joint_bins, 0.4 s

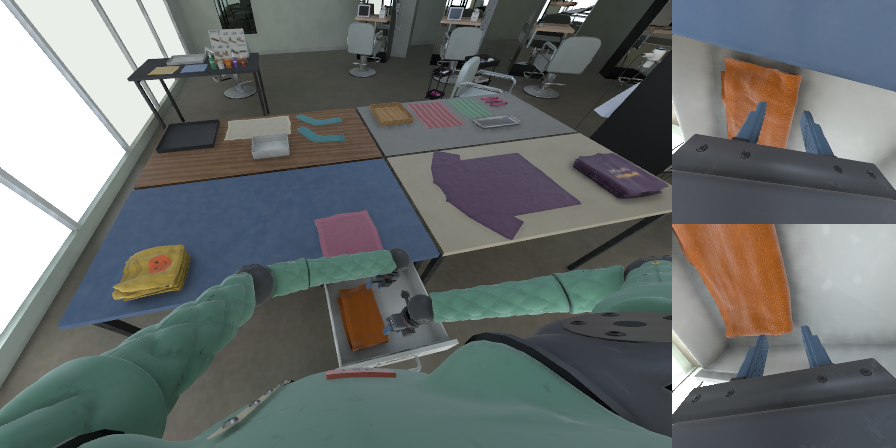R joints 26 67 -91 122 36 -43 70, 318 -278 752, 0 30 -96, 0 -96 -30, 47. L joints 44 -5 -96 74 44 -96 85, 502 -269 753, 0 30 -95, -3 -95 -30, 48. Torso joints 916. Base. Head -12 50. Camera 136 -24 1670, 62 -13 -77, -21 -98 0

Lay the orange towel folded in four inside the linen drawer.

127 126 128 126 129 131 127 108 127 125 129 122 128 127 130 111 128 128 128 128 128 128
